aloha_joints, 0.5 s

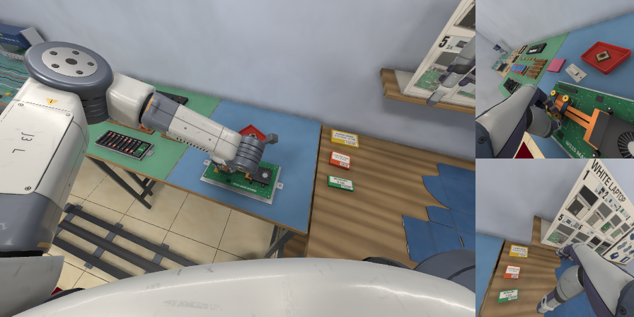R joints 138 82 -102 120 -106 114 -103, 410 -449 367, 0 0 -100, 62 -79 0, 96, tips 15 -12 123, 21 106 124, 4 106 125, -13 107 122, -28 104 102. L joints 99 4 -118 110 64 -90 141, 457 -6 60, 0 0 -100, -86 -50 0, 3, tips 14 -33 124, 16 -58 125, 7 -44 66, -10 -41 58, -22 -40 53. Torso joints 684. Base. Head -5 54. Camera 123 -6 566, 59 -5 -81, -9 -100 0
[1.722, 0.069, -2.054, 1.920, 1.110, -1.566, 2.460, 0.03, 0.014, -0.033, 0.124, 0.016, -0.058, 0.125, 0.007, -0.044, 0.066, -0.010, -0.041, 0.058, -0.022, -0.040, 0.053, 2.410, 1.434, -1.783, 2.103, -1.845, 1.992, -1.791, 1.00, 0.015, -0.012, 0.123, 0.021, 0.106, 0.124, 0.004, 0.106, 0.125, -0.013, 0.107, 0.122, -0.028, 0.104, 0.102, 0.684, 0.000, 0.000, 0.000, -0.089, 0.940]

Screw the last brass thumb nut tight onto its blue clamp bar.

[1.909, 0.323, -2.295, 2.090, 0.692, -0.693, 1.604, 0.00, 0.016, -0.045, 0.121, 0.018, -0.049, 0.122, 0.007, -0.045, 0.063, -0.010, -0.043, 0.056, -0.022, -0.041, 0.051, 2.415, 1.431, -1.779, 2.095, -1.841, 1.997, -1.798, 1.00, 0.015, -0.012, 0.123, 0.021, 0.106, 0.124, 0.004, 0.106, 0.125, -0.013, 0.107, 0.122, -0.028, 0.104, 0.102, 0.680, 0.000, 0.000, 0.000, -0.089, 0.941]
